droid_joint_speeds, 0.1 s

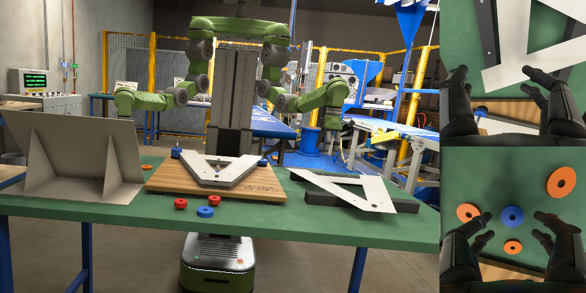R joints 33 1 50 44 141 117 -97, 474 -449 53, 0 0 -100, -91 -42 0, 70, tips 19 -43 146, 18 43 146, -18 43 146, -18 -43 146. L joints 28 -5 62 56 120 148 -90, 473 404 162, 0 0 -100, 100 -2 0, 90, tips 18 23 146, 18 -83 143, -18 -84 142, -18 23 146. Torso joints 830. Base. Camera 1666 -29 402, -98 -1 -21, -3 100 8

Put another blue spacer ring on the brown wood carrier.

[0.00, 0.10, -0.31, -0.04, 0.19, -0.36, 0.19, 0.63, 0.000, 0.031, 0.000, 0.000, -0.029, 0.000, 0.000, -0.028, 0.000, 0.000, 0.028, 0.000, 0.00, -0.01, 0.00, 0.00, 0.00, 0.00, 0.00, 0.28, 0.000, 0.000, 0.000, 0.000, 0.000, 0.000, 0.000, 0.000, 0.000, 0.000, 0.000, 0.000, 0.000, 0.000, 0.000, 0.00]
